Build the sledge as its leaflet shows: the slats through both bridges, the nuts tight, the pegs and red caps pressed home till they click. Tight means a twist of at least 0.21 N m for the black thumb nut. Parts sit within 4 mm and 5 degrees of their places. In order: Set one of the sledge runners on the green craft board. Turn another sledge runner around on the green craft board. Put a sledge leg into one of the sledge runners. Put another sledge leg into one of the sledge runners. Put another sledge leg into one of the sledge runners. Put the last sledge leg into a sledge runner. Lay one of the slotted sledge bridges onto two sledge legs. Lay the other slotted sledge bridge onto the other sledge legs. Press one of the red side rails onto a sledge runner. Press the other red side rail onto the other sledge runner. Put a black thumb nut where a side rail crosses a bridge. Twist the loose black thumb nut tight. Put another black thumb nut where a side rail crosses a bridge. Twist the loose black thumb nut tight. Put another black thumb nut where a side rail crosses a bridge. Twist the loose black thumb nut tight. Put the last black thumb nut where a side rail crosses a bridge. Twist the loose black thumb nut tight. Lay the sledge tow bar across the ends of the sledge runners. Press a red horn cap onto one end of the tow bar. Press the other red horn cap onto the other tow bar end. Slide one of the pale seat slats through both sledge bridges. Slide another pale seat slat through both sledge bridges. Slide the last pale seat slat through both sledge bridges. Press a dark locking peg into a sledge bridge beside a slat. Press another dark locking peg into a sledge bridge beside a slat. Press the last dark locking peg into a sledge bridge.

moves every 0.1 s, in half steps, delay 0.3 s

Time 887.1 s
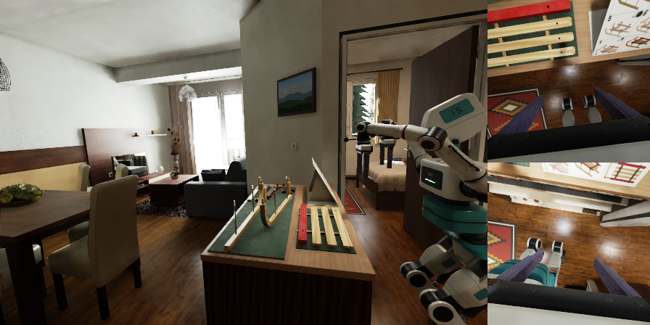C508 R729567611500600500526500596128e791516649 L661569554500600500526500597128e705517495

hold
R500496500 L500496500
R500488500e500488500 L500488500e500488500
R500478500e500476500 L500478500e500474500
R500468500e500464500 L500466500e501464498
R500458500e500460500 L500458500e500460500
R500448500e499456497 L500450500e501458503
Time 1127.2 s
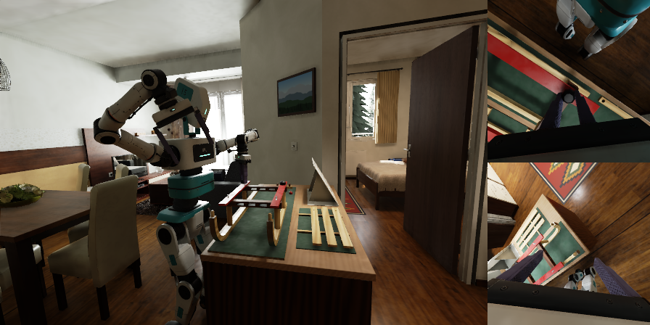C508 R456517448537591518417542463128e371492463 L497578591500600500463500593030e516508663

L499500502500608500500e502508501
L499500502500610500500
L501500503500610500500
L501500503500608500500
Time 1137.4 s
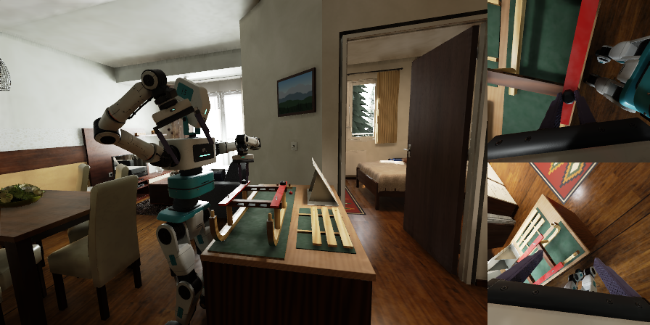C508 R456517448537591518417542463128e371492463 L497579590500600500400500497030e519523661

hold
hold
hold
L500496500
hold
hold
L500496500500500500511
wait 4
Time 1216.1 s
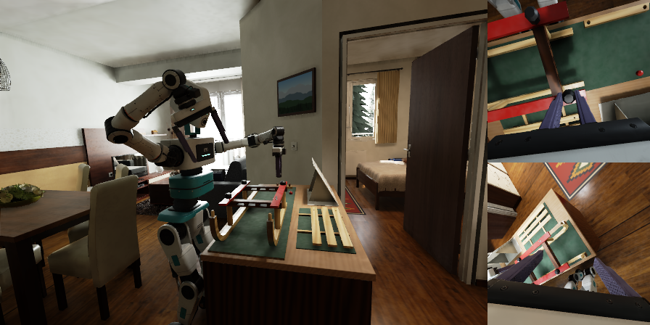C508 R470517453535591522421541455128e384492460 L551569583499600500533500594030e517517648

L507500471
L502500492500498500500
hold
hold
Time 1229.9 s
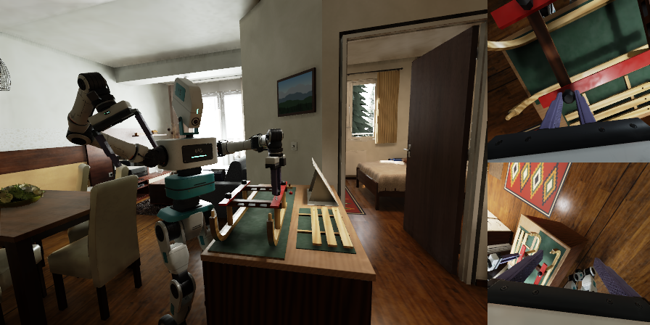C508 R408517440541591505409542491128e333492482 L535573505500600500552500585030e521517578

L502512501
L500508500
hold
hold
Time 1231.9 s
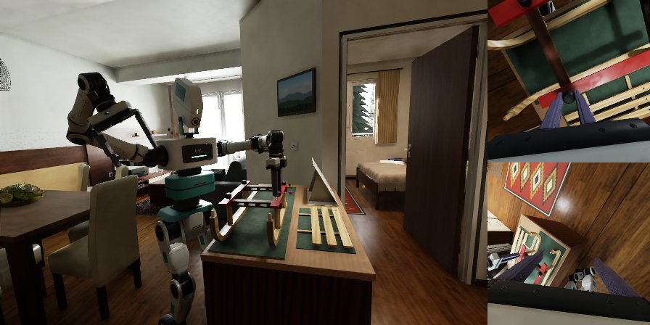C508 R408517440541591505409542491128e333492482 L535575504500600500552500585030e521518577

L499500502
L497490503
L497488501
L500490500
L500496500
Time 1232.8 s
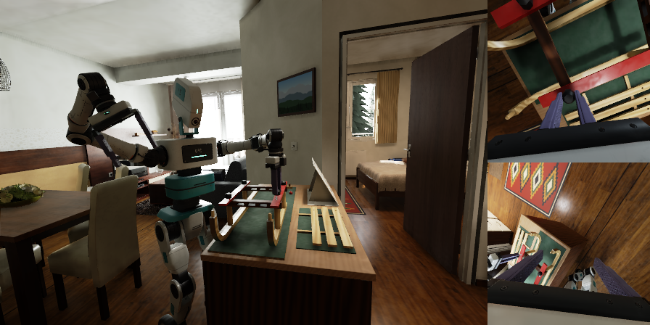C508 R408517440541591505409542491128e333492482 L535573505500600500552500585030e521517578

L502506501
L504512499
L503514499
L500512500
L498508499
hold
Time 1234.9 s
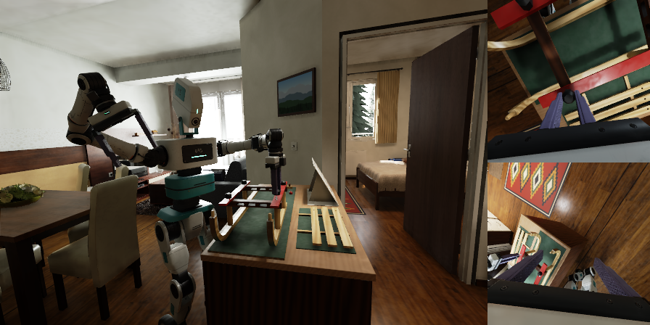C508 R408517440541591505409542491128e333492482 L534573505500600500552500586030e522517579

hold
hold
hold
hold
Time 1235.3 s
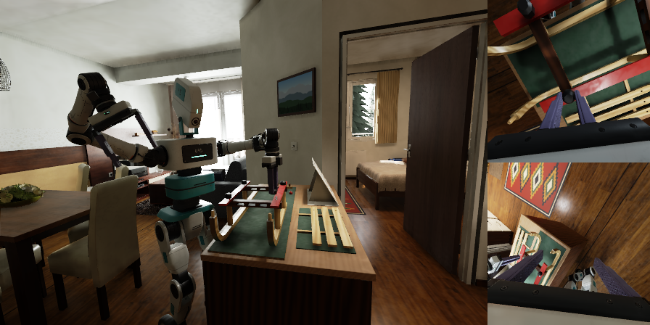C508 R408517440541591505409542491128e333492482 L531573507500600500552500585030e523517581

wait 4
L509500492
L517502487
L519506487501500498500
L516510490
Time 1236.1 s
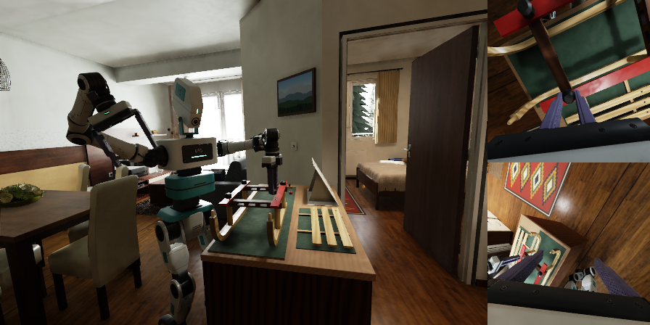C508 R408517440541591505409542491128e333492482 L531573507500600500552500585030e523517581

L510512495
L503514497
L500510500
hold
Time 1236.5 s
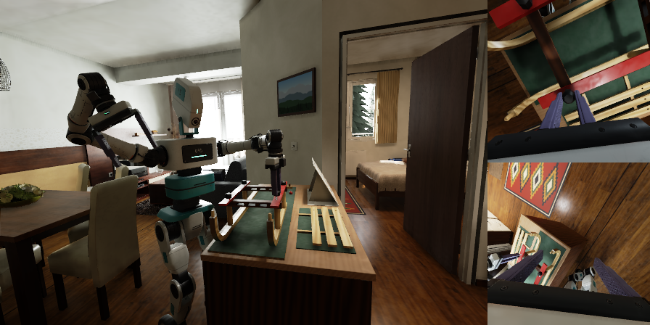C508 R408517440541591505409542491128e333492482 L535574505501600501552499585030e521518578

hold
L500498500
L498490499
L498486499
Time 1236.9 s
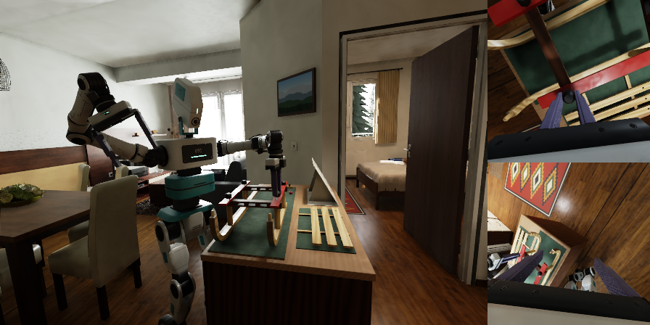C508 R408517440541591505409542491128e333492482 L535575505501600500552499585030e521518578

L500490500
hold
hold
hold
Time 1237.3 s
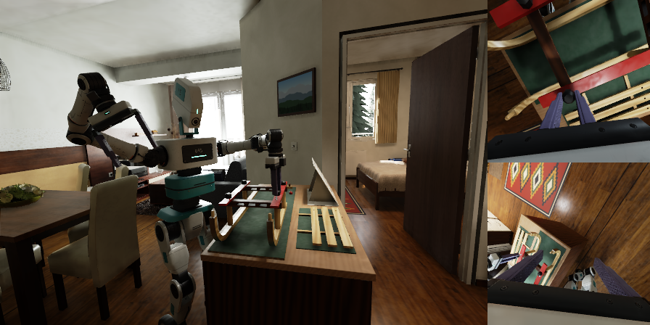C508 R408517440541591505409542491128e333492482 L535573505501600500552499585030e521517578

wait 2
L502506501
L503510499
L502514501
L500514500
hold
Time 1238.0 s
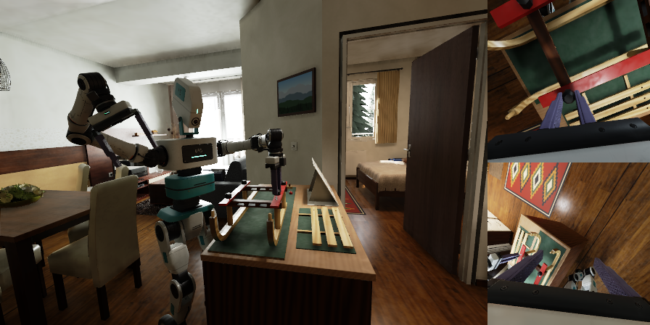C508 R408517440541591505409542491128e333492482 L535573505501600500552499585030e521517578

L500508500499500502500
hold
hold
L500498500
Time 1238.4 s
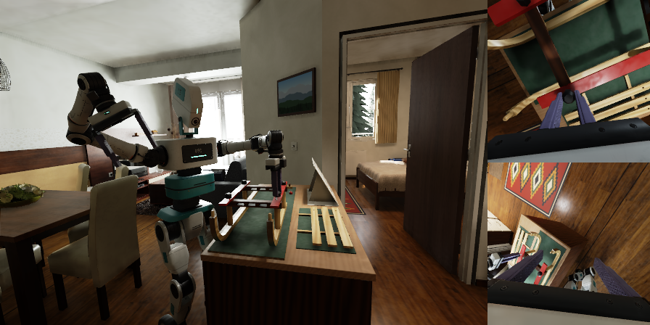C508 R408516440541591505409542491128e333492482 L535575505501600500552499585030e521518578

L500490500
L501486498
L498490499
hold
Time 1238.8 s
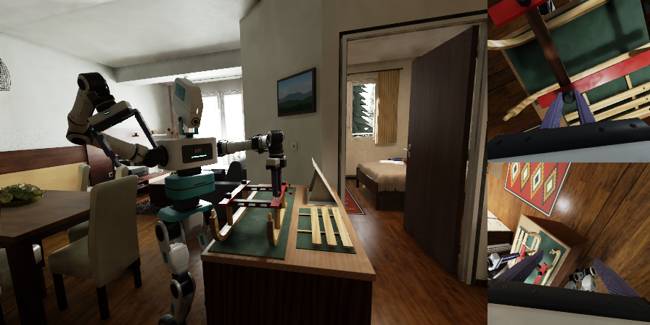C508 R408517440541591505409542491128e333492482 L535575505500600500552500585030e521518578

hold
hold
hold
hold
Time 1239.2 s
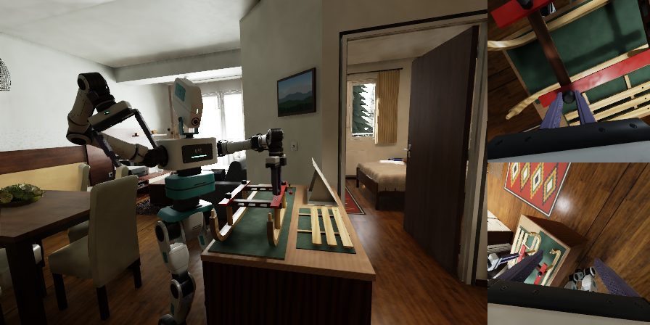C508 R408517440541591505409542491128e333492482 L535573505500600500552500585030e521517578

L502506501
L504512501501500498500
L502514501
L500512500
L500508500
hold
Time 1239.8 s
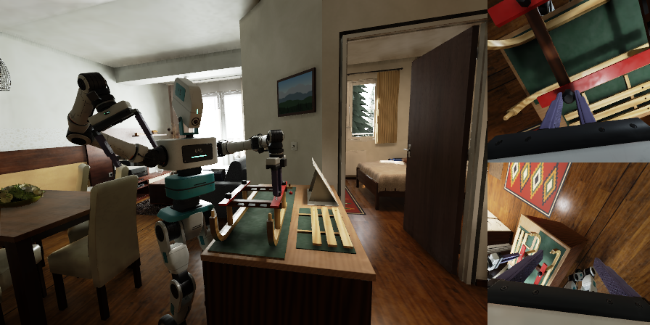C508 R408517440541591505409542491128e333492482 L536575505501600500552499585030e521518578

hold
L500498500
L500490500
L501486498
hold
L500496500
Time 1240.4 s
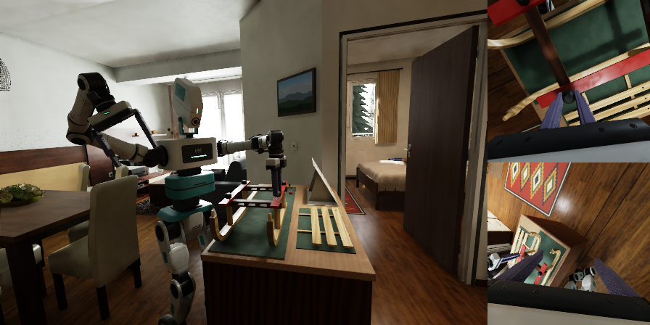C508 R408517440541591505409542491128e333492481 L536575505501600500552499585030e521518578

hold
hold
hold
hold
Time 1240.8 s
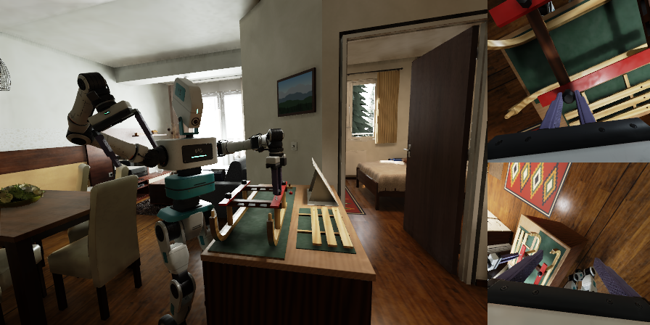C508 R408517440541591505409542491128e333492482 L536573505501600500552499585030e521517577

L497506501
L495512503499500502500
L497514503
L500512500
L500508500
hold
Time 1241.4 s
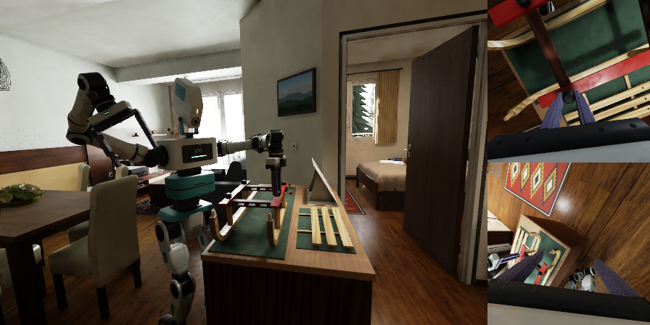C508 R408517440541591505409542491128e333492482 L535575505500600500552500585030e521518578

L500508500502500501500
hold
hold
L500498500
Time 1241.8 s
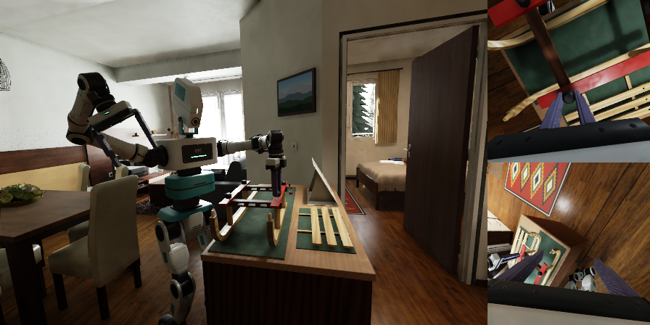C508 R408517440541591505409542491128e333492481 L535575505500600500552500585030e522518579

L500490500
L499488497
L498490499
hold
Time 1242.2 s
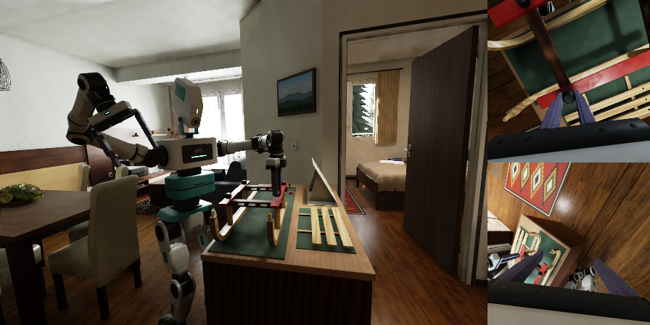C508 R408517440541591505409542491128e333492481 L535575505500600500552500585030e521518578

hold
hold
hold
hold
L503506499
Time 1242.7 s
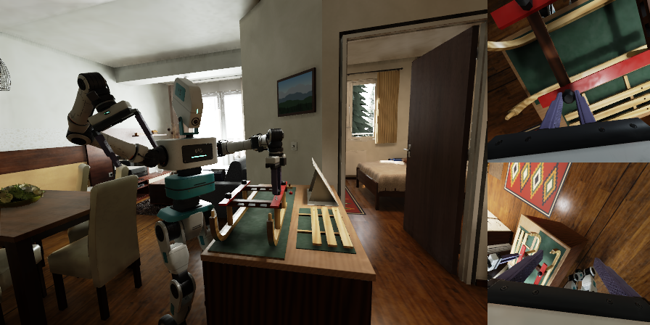C508 R408517440541591505409542491128e333492482 L535573505500600501552500585030e521517578

L503512497498500499500
L503514499
L502512501
L500508500
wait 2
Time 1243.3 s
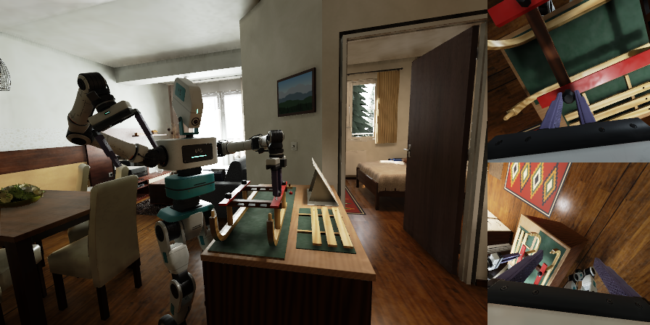C508 R408517440541591505409542491128e333492482 L536575505500600500552500585030e521518578

L500498500
L500490500
L500488500
L498490499
hold
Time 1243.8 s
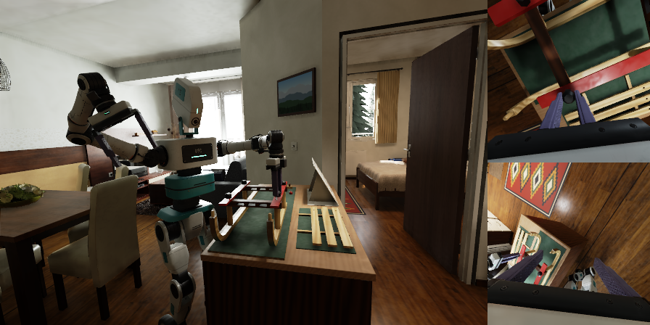C508 R408517440541591505409542491128e333492481 L536575505500600500552500585030e521518578

hold
hold
hold
hold
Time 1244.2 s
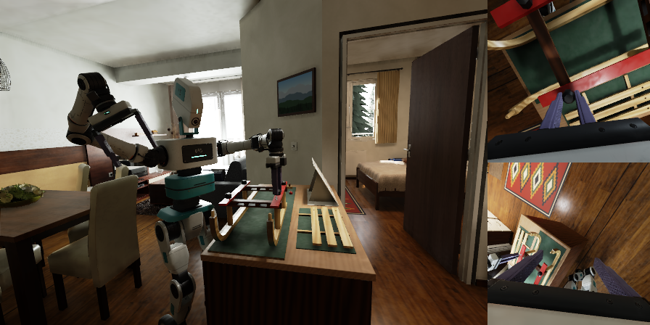C508 R408517440541591505409542491128e333492482 L535573505500600500552500585030e521517578

L501506498
L501512496503500499500
L501514498
L500512500
L500508500
hold
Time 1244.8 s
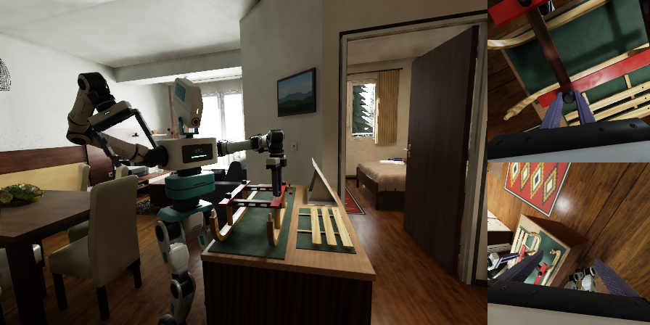C508 R408517440541591505409542491128e333492482 L536575504501600501552499585030e520518577

hold
L500498500
L500490500
L500488500
L500490500
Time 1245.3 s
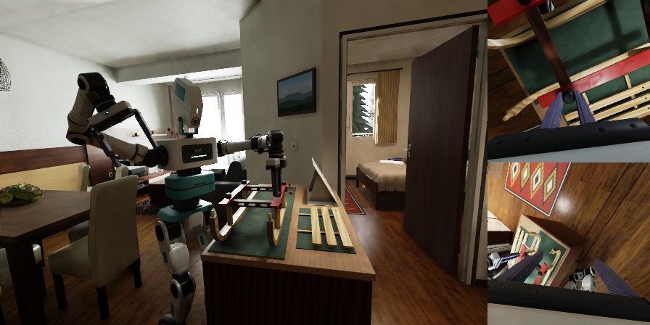C508 R408517440541591505409542491128e333492481 L536575504501600501552499585030e520518577

hold
hold
hold
hold
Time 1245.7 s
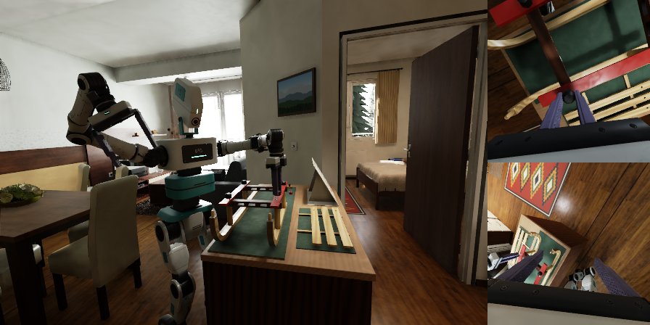C508 R408517440541591505409542491128e333492482 L536573504501600501552499585030e520517577

hold
L495506503
L492510504497500501500
L497514503
L499514502
hold
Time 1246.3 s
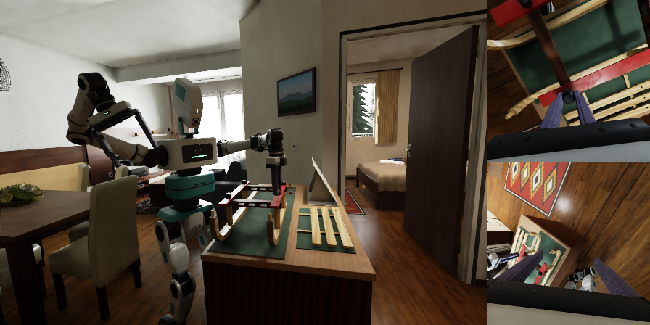C508 R408517440541591505409542491128e333492482 L535573504501600501552499585030e520517577

hold
L500500500
hold
hold
